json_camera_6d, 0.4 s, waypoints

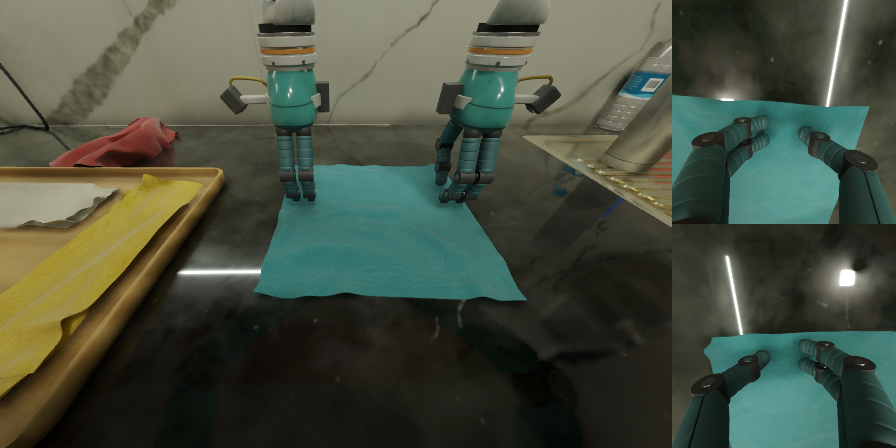R 170 -60 340, 1 75 66, 1 66 -75, 30, tips 0 -24 146, 12 23 147, -12 23 146. L -48 -63 344, 2 76 66, 0 -66 76, 30, tips 0 24 145, 12 -23 146, -12 -23 146. Base. Head 0 42. Camera 1052, 0 -74 -67
{"right": {"position": [0.170, -0.060, 0.340], "rotation": [1.000, -0.009, 0.001, 0.007, 0.663, -0.748], "gripper": 0.030, "thumb": [0.000, -0.024, 0.146], "index": [0.012, 0.023, 0.147], "middle": [-0.012, 0.023, 0.146]}, "left": {"position": [-0.048, -0.063, 0.344], "rotation": [-1.000, 0.012, 0.011, 0.001, -0.655, 0.755], "gripper": 0.030, "thumb": [0.000, 0.024, 0.145], "index": [0.012, -0.023, 0.146], "middle": [-0.012, -0.023, 0.146]}, "base": [0.000, 0.000, 0.000], "head": [-0.001, 0.734]}

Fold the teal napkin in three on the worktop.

{"right": {"position": [0.170, -0.057, 0.342], "rotation": [1.000, -0.009, 0.001, 0.006, 0.664, -0.748], "gripper": 0.030, "thumb": [0.000, -0.024, 0.146], "index": [0.012, 0.023, 0.146], "middle": [-0.012, 0.023, 0.146]}, "left": {"position": [-0.048, -0.060, 0.347], "rotation": [-1.000, 0.012, 0.011, 0.001, -0.655, 0.755], "gripper": 0.030, "thumb": [0.000, 0.024, 0.145], "index": [0.012, -0.024, 0.146], "middle": [-0.012, -0.024, 0.146]}, "base": [0.000, 0.000, 0.000], "head": [0.000, 0.734]}
